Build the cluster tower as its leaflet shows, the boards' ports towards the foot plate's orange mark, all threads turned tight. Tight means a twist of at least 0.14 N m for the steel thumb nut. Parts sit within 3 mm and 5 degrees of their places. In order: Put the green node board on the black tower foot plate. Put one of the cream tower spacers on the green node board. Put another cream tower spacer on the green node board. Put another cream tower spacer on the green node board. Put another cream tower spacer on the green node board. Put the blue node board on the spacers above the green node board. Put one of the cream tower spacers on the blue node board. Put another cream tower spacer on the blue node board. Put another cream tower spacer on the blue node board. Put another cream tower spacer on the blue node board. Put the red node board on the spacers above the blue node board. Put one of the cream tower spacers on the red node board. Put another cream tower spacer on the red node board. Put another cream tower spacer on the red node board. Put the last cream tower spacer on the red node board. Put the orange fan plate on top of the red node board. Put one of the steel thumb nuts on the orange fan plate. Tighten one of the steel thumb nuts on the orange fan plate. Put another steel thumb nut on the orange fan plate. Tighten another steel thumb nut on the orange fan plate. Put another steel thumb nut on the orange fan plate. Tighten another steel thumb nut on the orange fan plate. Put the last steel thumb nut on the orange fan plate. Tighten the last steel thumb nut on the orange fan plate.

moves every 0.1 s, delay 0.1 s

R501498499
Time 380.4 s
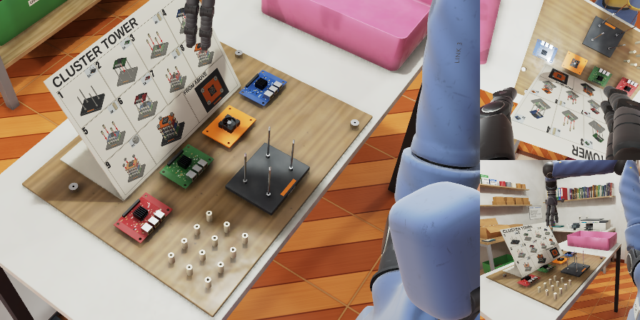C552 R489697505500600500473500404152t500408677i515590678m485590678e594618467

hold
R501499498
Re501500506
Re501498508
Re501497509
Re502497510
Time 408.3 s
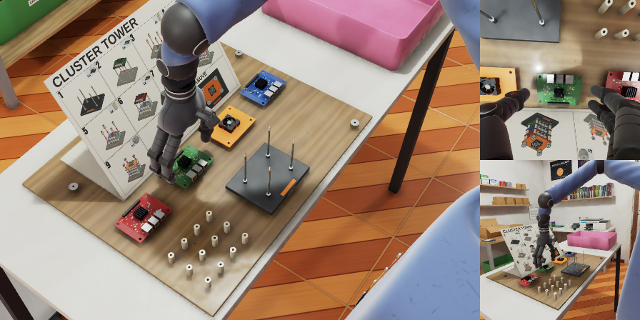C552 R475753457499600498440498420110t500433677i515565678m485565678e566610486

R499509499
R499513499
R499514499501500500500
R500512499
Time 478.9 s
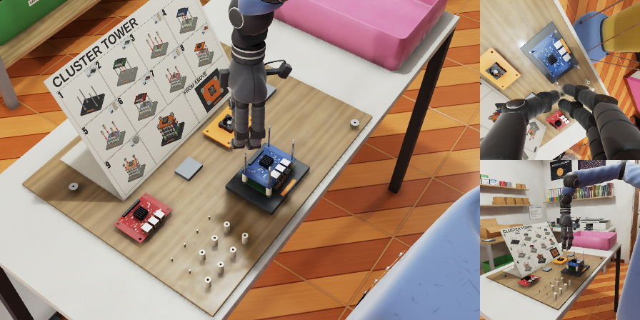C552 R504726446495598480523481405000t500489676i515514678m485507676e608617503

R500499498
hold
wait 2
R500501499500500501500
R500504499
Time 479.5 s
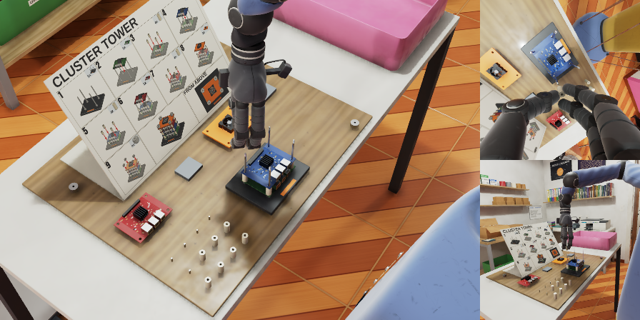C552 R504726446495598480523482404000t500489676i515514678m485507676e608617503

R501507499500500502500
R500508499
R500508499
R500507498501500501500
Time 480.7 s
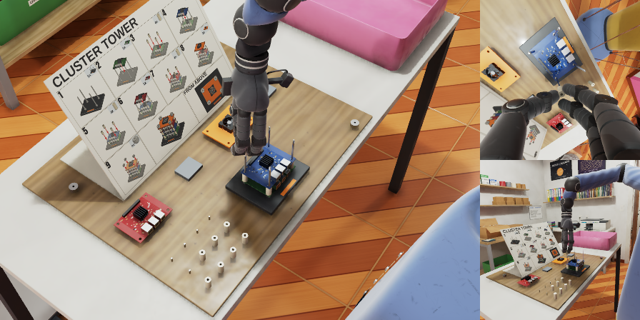C552 R505732446492598480524483404000t500488676i515513678m485507676e609621505

R500514499
R500519499e496512504
R500522499e495513504
R500521499e496514505
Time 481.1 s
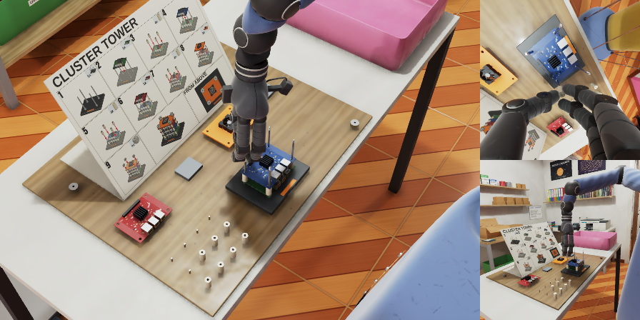C552 R505739446492598480524483404000t500489676i515514678m485507676e606626507

R500517499e498513505
R500511499e499509503
R500505499500500500500
R500501499
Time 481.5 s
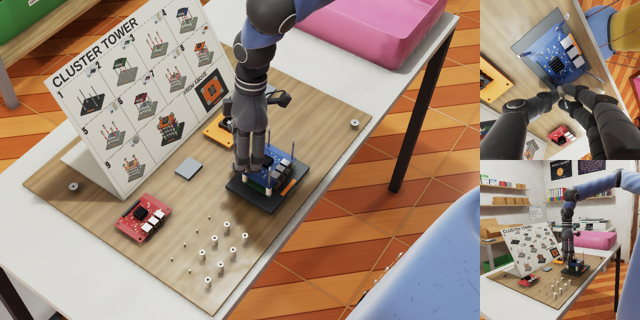C552 R504746446492598480524483404000t500489676i515514678m485507676e605629508

hold
hold
R500498499t500502500i500496499
R500497499t500501500i500499500
R500494499t500498500i500501500m500502500
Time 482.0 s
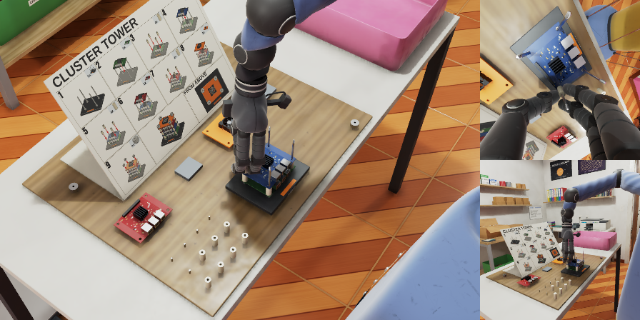C552 R505746446492598480524482404000t500488676i515514678m485507676e605629508

R500489499t500497499i500503499m500503500
R500480499t500496499i500504499m500505500
R500472498t500491500i500508500m500510501
R498468495t500488501i500509501m500514502e506481493
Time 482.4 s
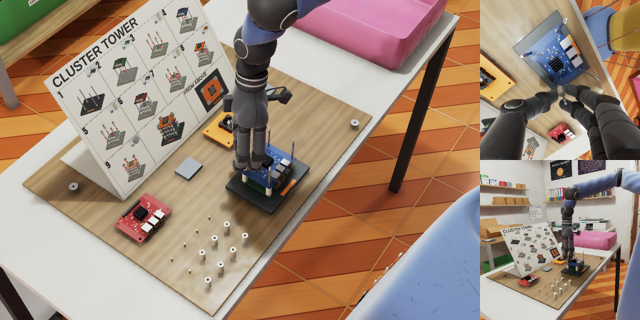C552 R505740446492598480524483404007t500485675i515518678m485511676e608625507

R496470490500501499500i500507500
R491482482500502499500i500503500m500508501
R487497473500503499500t500498500
R483511465500504499500t500499500
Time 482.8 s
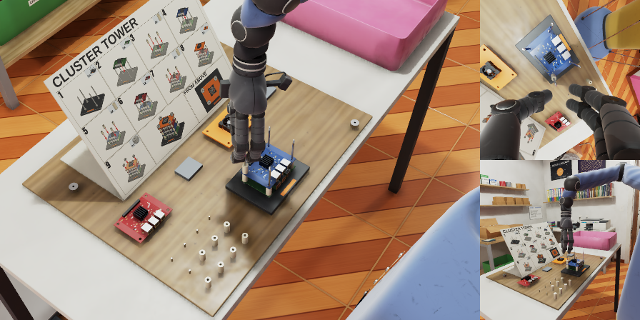C552 R502730441492598480522483404028t500474677i515525678m485524678e603620504

R481520459500504499500e459510496
R480524457499504500500e457514495
R480524456499505500500e456516494
R480524457499505500500e455518492
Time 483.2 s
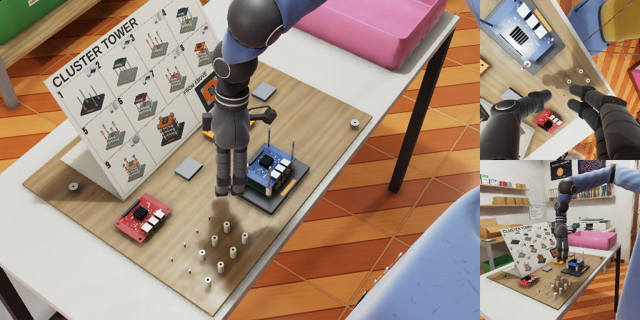C552 R494739424492598481515482403029t500473677i515525678m485525678e583624501

R480524457500505500500
R482522461500505500500
R485518466500504500500
R490512476
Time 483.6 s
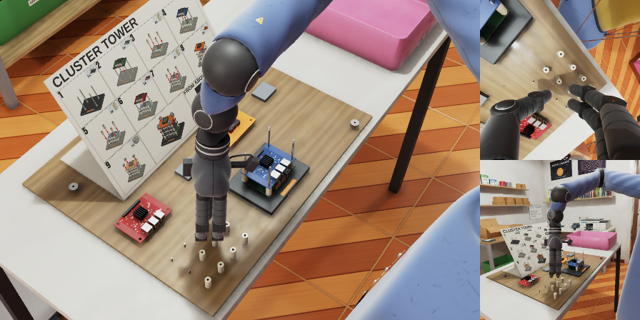C552 R486750407492598481508482402029t500473677i515525678m485525678e564631495

R494507485499501501500
R497503493499501501500
hold
hold
